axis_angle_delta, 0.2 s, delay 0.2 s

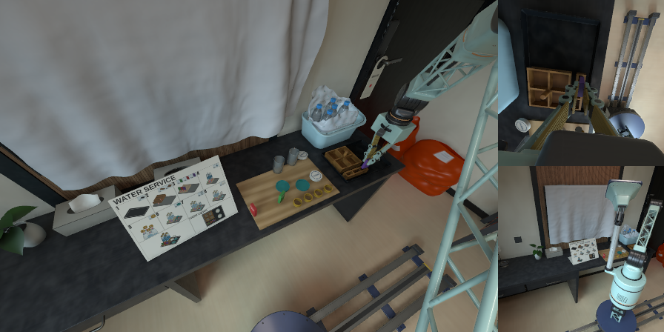R 908 11 103, 0 0 -100, -65 -76 0, 12. Base. Camera 49 245 820, 58 30 -76, 46 -89 0

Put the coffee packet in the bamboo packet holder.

position: 0.1 0.3 -2.6; rotation: 0.75 -0.20 0.63 0.1; gripper: 1.1
base: 0.0 0.0 0.0
